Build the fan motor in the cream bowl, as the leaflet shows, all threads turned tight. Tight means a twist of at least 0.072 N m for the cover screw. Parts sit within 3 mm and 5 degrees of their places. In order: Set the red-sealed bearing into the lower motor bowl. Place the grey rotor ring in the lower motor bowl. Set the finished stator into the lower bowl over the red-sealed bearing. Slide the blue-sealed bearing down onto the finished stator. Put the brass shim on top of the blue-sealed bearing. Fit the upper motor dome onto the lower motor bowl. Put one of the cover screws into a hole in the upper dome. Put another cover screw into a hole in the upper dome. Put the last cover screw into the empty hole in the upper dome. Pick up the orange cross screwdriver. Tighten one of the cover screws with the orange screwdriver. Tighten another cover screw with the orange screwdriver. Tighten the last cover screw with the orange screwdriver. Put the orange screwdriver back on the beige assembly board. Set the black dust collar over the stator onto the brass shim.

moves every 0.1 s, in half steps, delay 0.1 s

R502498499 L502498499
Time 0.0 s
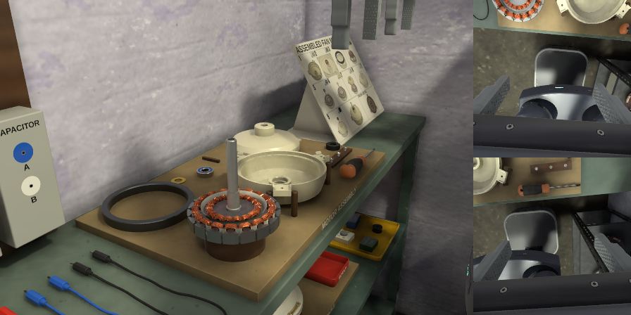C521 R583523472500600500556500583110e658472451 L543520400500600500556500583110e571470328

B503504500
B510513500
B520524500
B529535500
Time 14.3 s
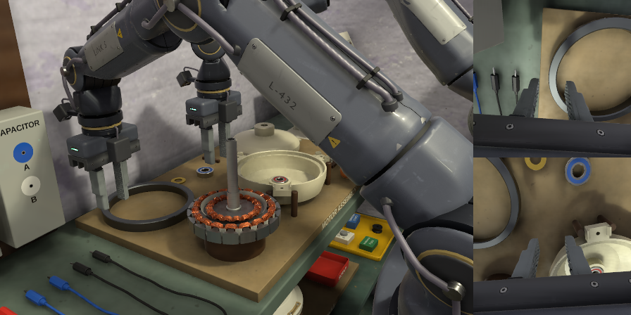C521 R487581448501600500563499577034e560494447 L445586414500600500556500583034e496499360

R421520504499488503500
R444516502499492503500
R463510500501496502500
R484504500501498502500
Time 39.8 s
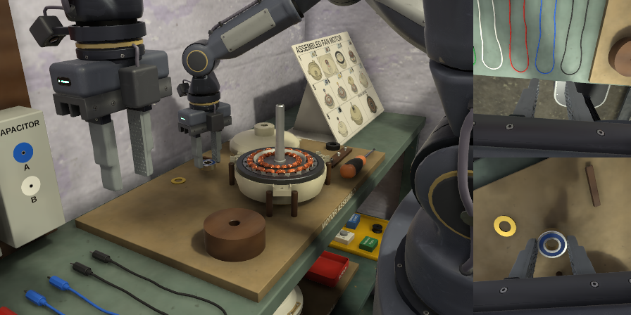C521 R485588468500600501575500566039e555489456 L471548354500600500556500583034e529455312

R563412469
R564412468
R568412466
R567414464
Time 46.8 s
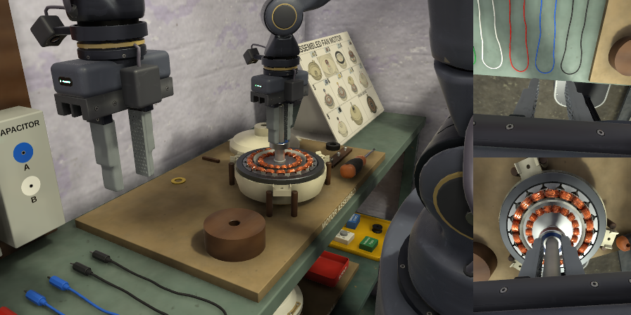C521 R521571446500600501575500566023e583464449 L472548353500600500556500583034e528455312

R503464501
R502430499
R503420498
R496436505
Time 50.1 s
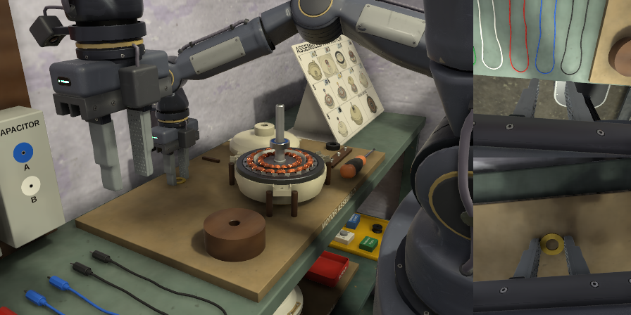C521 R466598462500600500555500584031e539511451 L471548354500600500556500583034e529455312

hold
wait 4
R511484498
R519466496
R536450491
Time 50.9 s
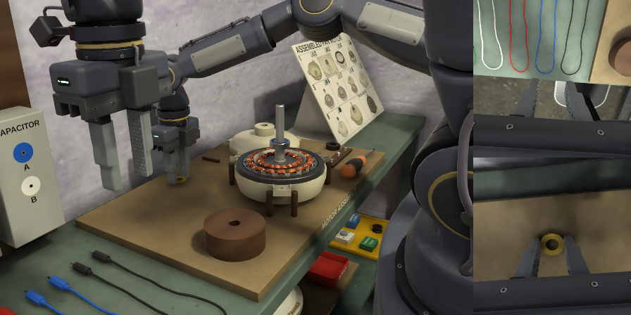C521 R468595462500600500555500584031e541508451 L471548354500600500556500583034e529455312

R555440487
R569432483
R577428481
R577426481
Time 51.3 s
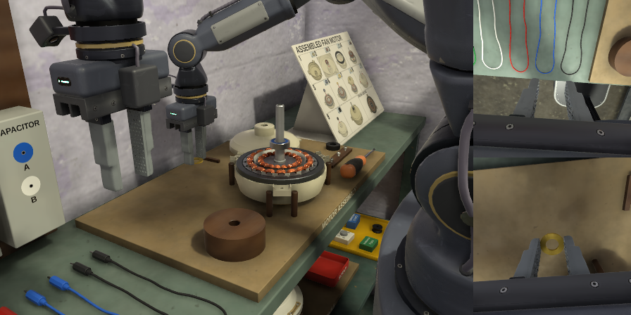C521 R481582458499600500555500584031e552489453 L471548354500600500556500583034e529455312

R579424480
R578424478e574432501
R578424478
R577426481
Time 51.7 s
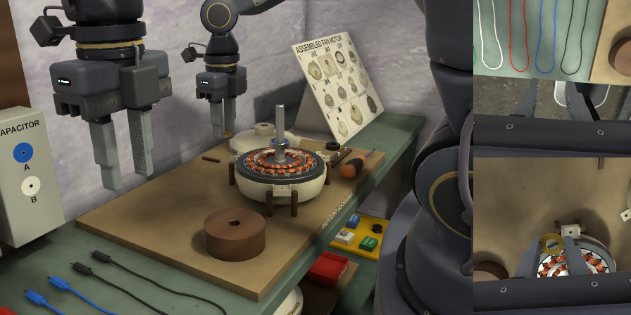C521 R497566454499600500555500584031e569473453 L471548354500600500556500583034e529455312

R575428482
R571434482
R563444485
R549462488
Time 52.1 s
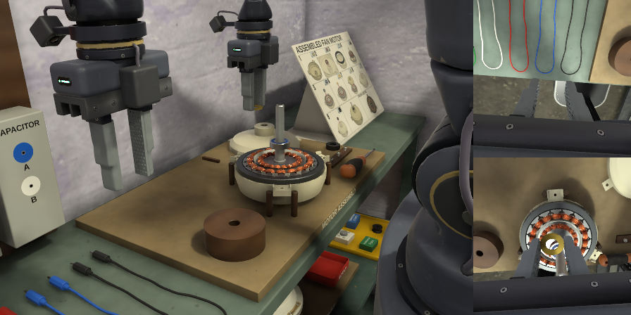C521 R512552451499600500555500584031e585463449 L471548354500600500556500583034e529455312

R533478490
R518490494
R508496498
hold
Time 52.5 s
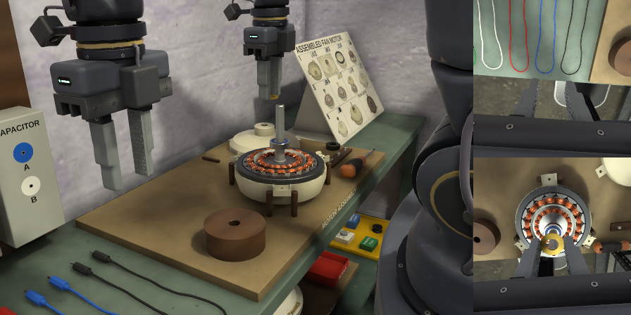C521 R516549449500600500555500584031e589461448 L471548354500600500556500583034e529455312

hold
R514502492
R526506485
R525510483
R516512488
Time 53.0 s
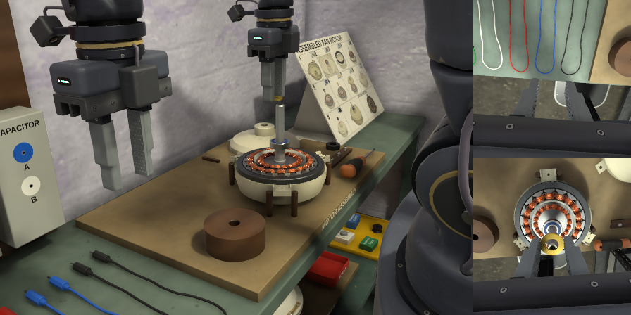C521 R520550448500600500555500584031e592460448 L471548354500600500556500583034e529455312

R509514495
R503516498
R503526501
R503536501
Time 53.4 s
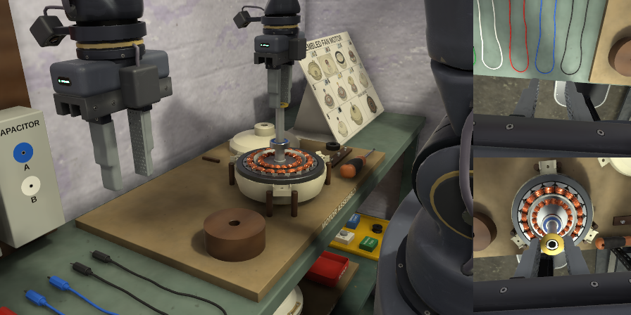C521 R521554446500600500555500584031e591461448 L471548354500600500556500583034e529455312

R502552499
R500558500
R502554499
R502538499
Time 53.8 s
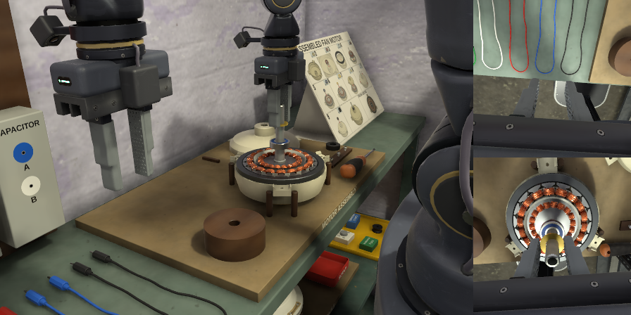C521 R521565447500600500555500584031e585463450 L471548354500600500556500583034e529455312

R502526499
R503516501
R503508501
hold
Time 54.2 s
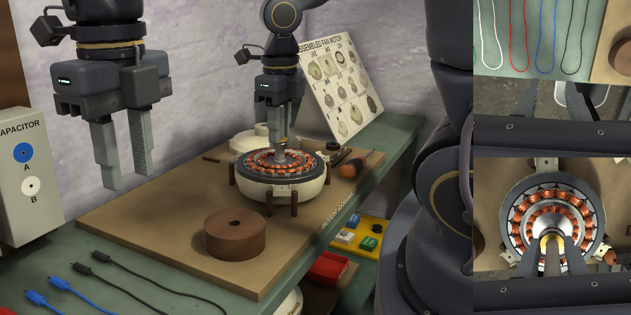C521 R521571447500600500555500584031e583465451 L471548354500600500556500583034e529455312

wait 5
R502498499500500500516
hold
hold
hold
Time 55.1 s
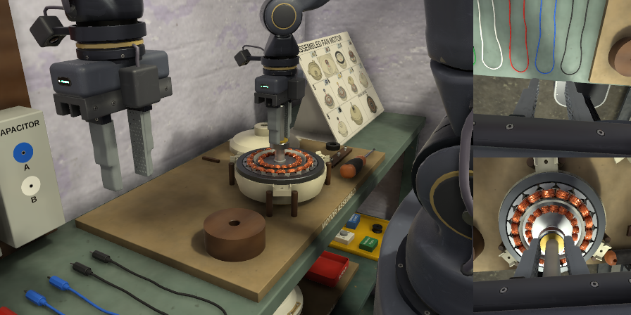C521 R521571447500600500555500584040e583465450 L471548354500600500556500583034e529455312

hold
hold
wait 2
R502480499500500500528
R502458499
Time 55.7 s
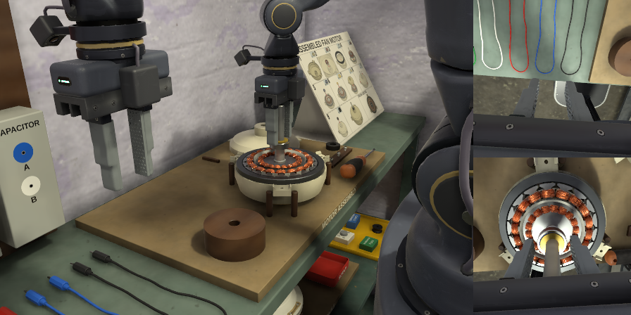C521 R521569447500600500555500584047e584464450 L471548354500600500556500583034e529455312

R503432501
R502418503
R501424518
R501444534500502500500
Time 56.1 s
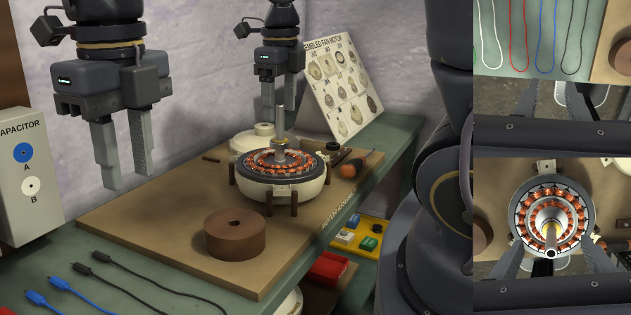C521 R521554448500600500555500584075e591461448 L471548354500600500556500583034e529455312

R500470553
R499492567
R497516580
R496534590
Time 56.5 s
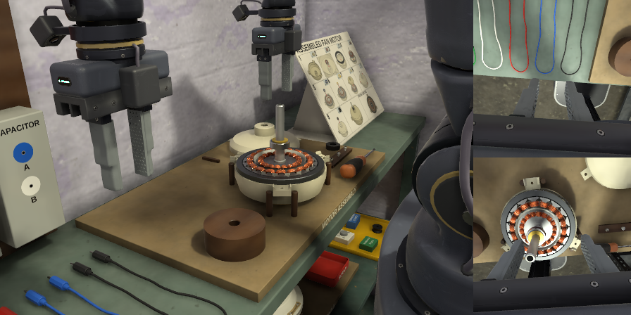C521 R520552462500600500556500583075e591462451 L471548354500600500556500583034e529455312

R498546596
R499550598
R497550599
R497550599
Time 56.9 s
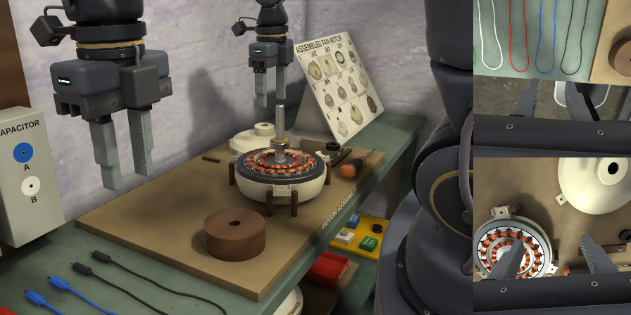C521 R519562483500600499556500583075e586469459 L471548354500600500556500583034e529455312

R498552600
R496550597
R496546590
R497540580
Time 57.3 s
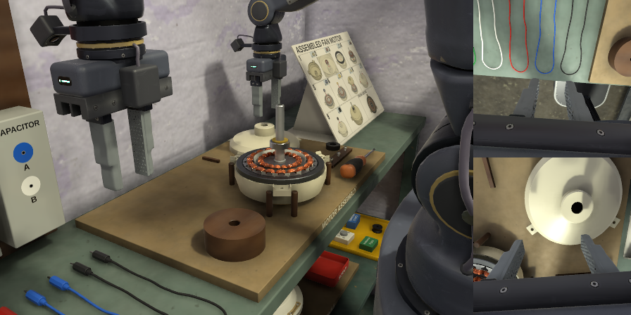C521 R518573504500600499556500583075e580481469 L471548354500600500556500583034e529455312

R499528558
R500518539
R499508519
hold
